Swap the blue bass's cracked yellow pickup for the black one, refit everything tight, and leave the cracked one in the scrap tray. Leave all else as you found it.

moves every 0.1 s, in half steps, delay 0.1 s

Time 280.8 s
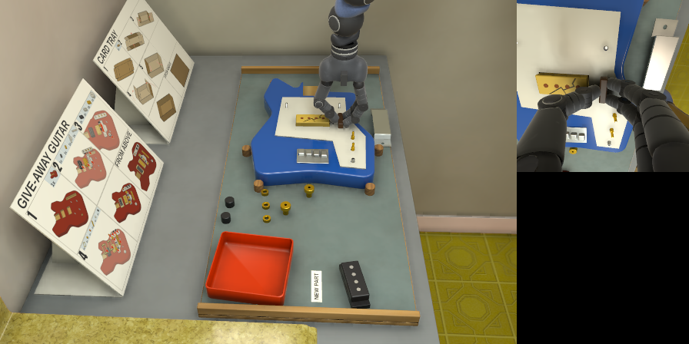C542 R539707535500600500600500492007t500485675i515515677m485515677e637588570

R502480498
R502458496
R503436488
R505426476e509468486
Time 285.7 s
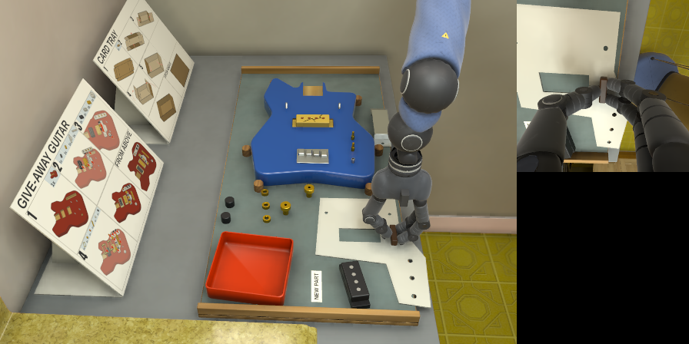C542 R557718448500600500600500492007t500485675i515515677m485515677e593584538

R502496498
R500496498
hold
hold
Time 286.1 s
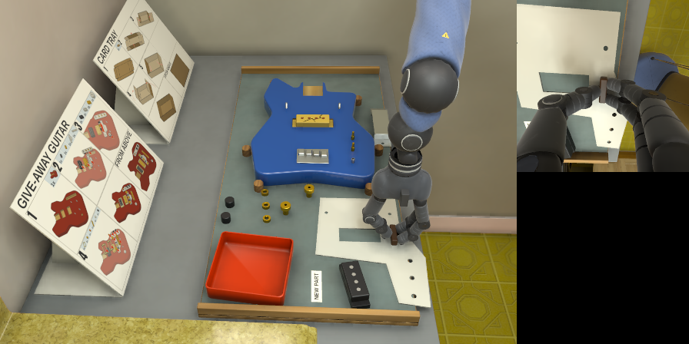C542 R557718448500600500600500492007t500485675i515515677m485515677e593584538

hold
hold
R502498498t500514494i500488496m500489496
Rt500501500i500499500m500499500
Rt500499500i500501500m500501500
Rt500498500i500503500m500503500
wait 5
Rt500500499
hold
hold
hold
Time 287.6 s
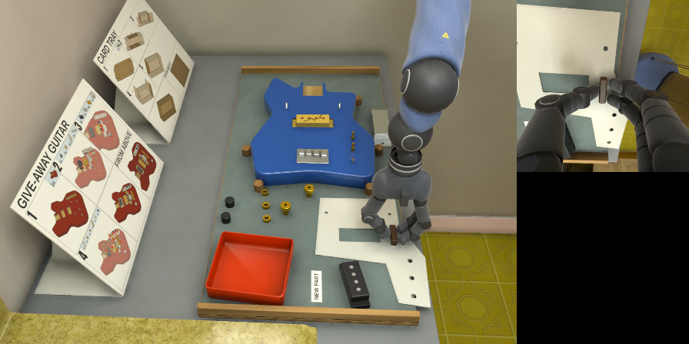C542 R557718448500600500600500492014t500482674i515518678m485518677e593584538

R500478496
R500454498
R502428500t500500501i500501500
R498416504500502500500t500494501i500506500m500506500e546452509
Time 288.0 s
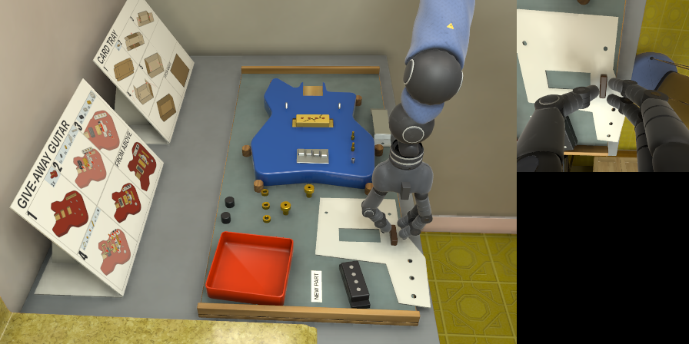C542 R557707448499600500600501492014t500482675i515518678m485518677e597579539

R489422525500514498500t500485502i500514501m500514501
R479440549500526498500t500485502m500514501
R472466567500534498500t500489501i500510500
R470486572502538500500
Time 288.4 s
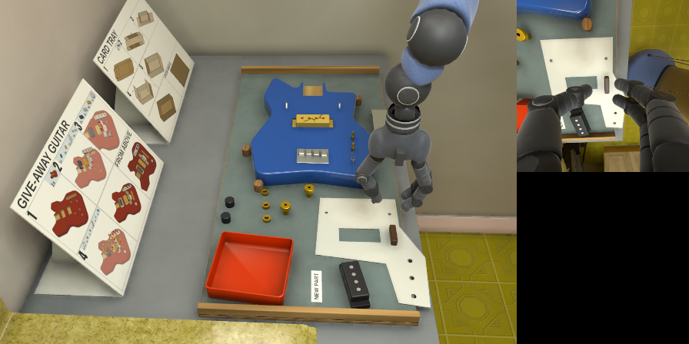C542 R553696458500600499597499476041t500468677i515531678m485531678e608574545

R470498572502538500500e532514536
R470498572502538500500e532514534
R470498570502538500500e530518534
R472498571502538500500e526520532
